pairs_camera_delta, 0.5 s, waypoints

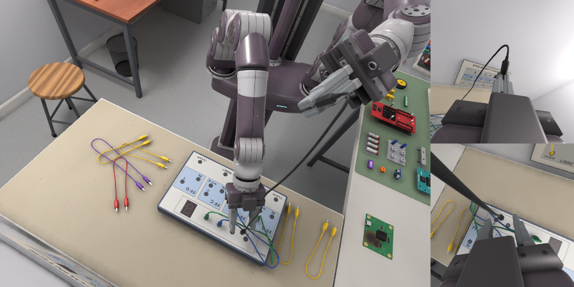R 74 222 662, -3 93 36, -98 4 -18, 45. L 134 -53 331, -78 56 -27, -57 -82 -6, 3. Base. Camera 806, 12 -55 -83

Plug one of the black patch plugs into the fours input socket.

R: position x=+3 y=+15 z=-10 rotation rx=-0.4 ry=+0.0 rz=-0.1 grip=-12 | L: position x=+0 y=-1 z=+0 rotation rx=+0.1 ry=+0.0 rz=+0.0 grip=-2 | base forward=+0 left=+0 turn_left=+0.0
